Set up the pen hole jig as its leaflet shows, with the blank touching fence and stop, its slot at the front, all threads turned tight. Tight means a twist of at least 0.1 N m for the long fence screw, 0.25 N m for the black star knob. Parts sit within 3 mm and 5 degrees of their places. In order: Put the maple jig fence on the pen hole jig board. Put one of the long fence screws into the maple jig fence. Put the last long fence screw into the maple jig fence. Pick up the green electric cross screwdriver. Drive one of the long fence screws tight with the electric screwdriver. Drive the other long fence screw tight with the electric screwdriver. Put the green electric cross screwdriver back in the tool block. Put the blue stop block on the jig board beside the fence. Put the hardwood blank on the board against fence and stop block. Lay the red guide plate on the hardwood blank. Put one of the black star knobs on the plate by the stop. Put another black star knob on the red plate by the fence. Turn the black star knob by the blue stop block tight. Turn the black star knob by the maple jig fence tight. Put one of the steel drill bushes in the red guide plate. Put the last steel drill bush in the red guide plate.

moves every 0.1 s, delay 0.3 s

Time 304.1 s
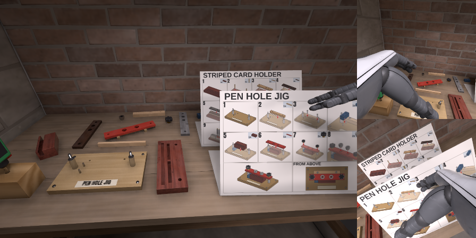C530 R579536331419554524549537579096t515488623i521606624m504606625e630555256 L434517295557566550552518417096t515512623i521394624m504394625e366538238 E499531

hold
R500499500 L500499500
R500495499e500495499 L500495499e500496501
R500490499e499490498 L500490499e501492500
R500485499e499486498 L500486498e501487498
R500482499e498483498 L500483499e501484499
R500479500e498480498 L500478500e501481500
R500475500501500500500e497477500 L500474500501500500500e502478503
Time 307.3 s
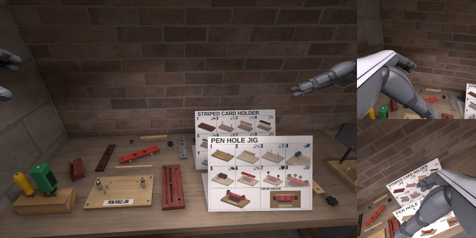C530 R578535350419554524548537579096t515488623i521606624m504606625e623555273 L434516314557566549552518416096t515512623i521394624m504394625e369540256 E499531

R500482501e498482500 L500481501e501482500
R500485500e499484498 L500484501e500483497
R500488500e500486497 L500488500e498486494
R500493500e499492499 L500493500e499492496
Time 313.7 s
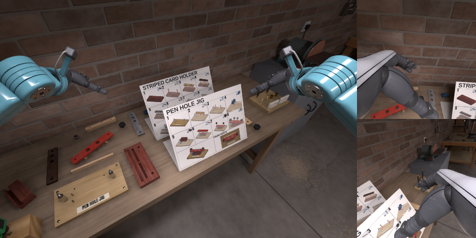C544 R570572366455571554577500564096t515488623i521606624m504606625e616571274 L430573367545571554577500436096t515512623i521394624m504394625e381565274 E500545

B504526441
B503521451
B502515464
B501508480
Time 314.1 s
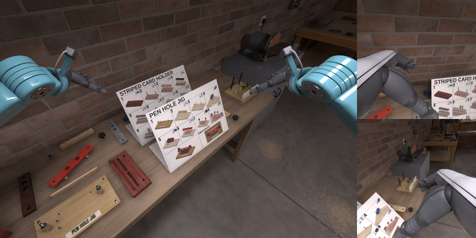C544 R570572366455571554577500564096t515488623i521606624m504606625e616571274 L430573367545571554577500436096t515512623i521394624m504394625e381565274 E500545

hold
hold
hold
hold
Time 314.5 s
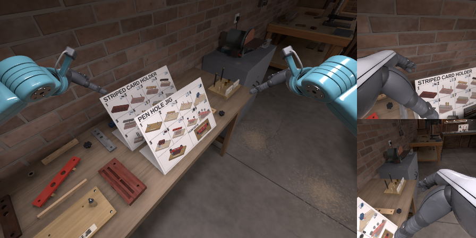C544 R570572366455571554577500564096t515488623i521606624m504606625e616571274 L430573367545571554577500436096t515512623i521394624m504394625e381565274 E500545

hold
R500502500e498504500 L500502500e501504500
R500507500e494517501 L500507500e505517501
R500515500e489530502 L501514500e508531502
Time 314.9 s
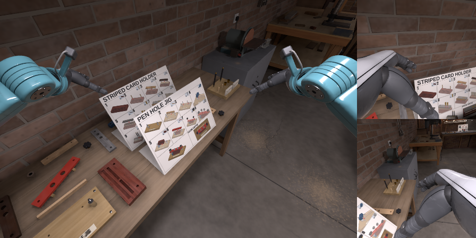C544 R570572366455571554577500564096t515488623i521606624m504606625e616571274 L430573367545571554577500436096t515512623i521394624m504394625e381565274 E500545

R500522501e487538502 L500522501e510540502
R500527501e487540501 L500527501e511542501
R500526500e489538501 L500527500e510539501
R500522500e490534503 L500523500e508535502
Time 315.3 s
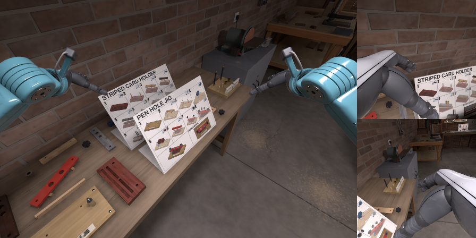C544 R570573366455571554577500564096t515488623i521606624m504606625e614574274 L430573366545571554577500436096t515512623i521394624m504394625e383567273 E500545

R500521500e491532503 L500521500e508533503
R500522500e491532503 L500522500e508533503
R500522500e490532503 L500522500e509534503
R500521500e489532504 L500521500e510533504
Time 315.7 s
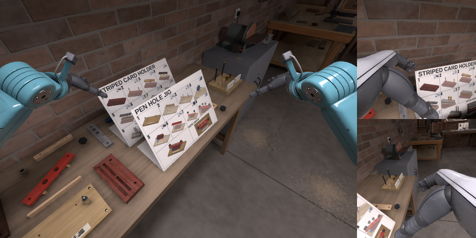C544 R570574365455571554577500564096t515488623i521606624m504606625e609581273 L430574365545571554577500436096t515512623i521394624m504394625e386575272 E500545

R500520500e488532505 L501520500e511534504
R500517500e486532507 L500516500e513534507
R500510500e485526508 L500510500e515529507
Re488515506 L500503500e512517505
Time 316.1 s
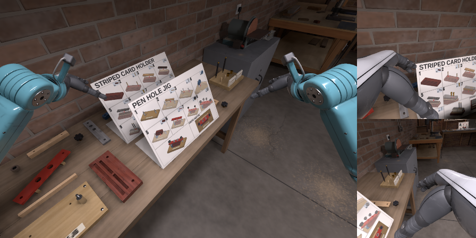C544 R570574362455571554577500564096t515488623i521606624m504606625e605585272 L430575363545571554577500436096t515512623i521394624m504394625e390580271 E500545

Le506506502
hold
hold
R500501500
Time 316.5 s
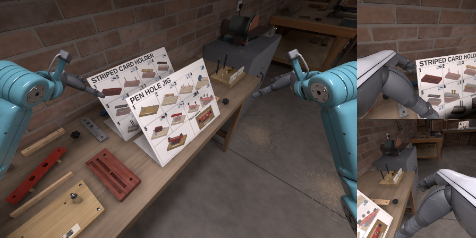C544 R570572361455571554577500564096t515488623i521606624m504606625e599590273 L430572361545571554577500436096t515512623i521394624m504394625e395585272 E500545

L500502500t500498501i500502501m500502500
L493504499t500493501i500507501m500508500
R500500500 L484508499499500501500t500489501i500511501m500512500
L470514500498499502500t500488500i500513500m500512500
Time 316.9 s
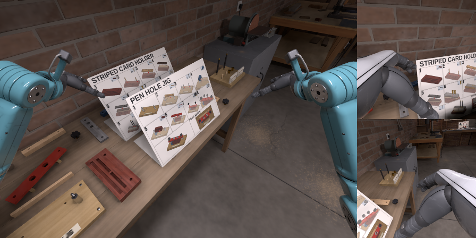C544 R570572361455571554577500564096t515488623i521606624m504606625e599590273 L430572361545571554577500436096t515512623i521394624m504394625e396586272 E500545

L458520499497499503500t500488500i500511500m500512500
L451523499496499503500t500488500i500511500m500512500
L450524499496499503500t500486500i500512500m500512500
L450524499496499503500t500487500i500511500m500512500
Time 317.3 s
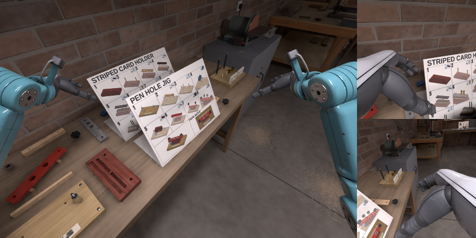C544 R570572361455571554577500564096t515488623i521606624m504606625e599590273 L421577361543573553577500436077t515499624i521408625m504407625e392586268 E500545

L450524498496499503500t500499500i500503500m500504500e484492479
L450525498496499503500t500491499i500506499m500503499e486491482
L450525498497499503500t500501500i500502500m500502500e489492485
L451525497497498503500t500497500i500504500m500505500
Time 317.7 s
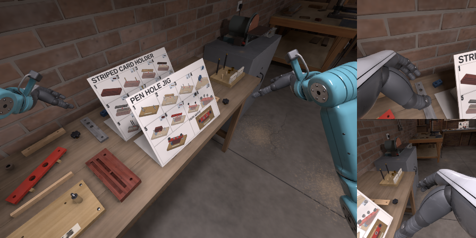C544 R570572361455571554577500564096t515488623i521606624m504606625e599590273 L399587360540578549578500437047t515484624i521422626m504422625e385584259 E500545

L452526496496498503500t500492499i500505500m500503500
L452528494496499503500t502475494i500516496m500507498
L452528493497499504500t500499500i500501500m500501500
L454530491497499503500i500495501
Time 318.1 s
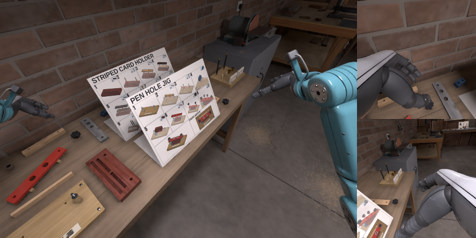C544 R570572361455571554577500564096t515488623i521606624m504606625e599590273 L378598359536582545579500438042t515482624i521426625m504425625e380581252 E500545

L456531490496499503500
L457532488496499503500
L460532486497499503500
L470526487498499502500
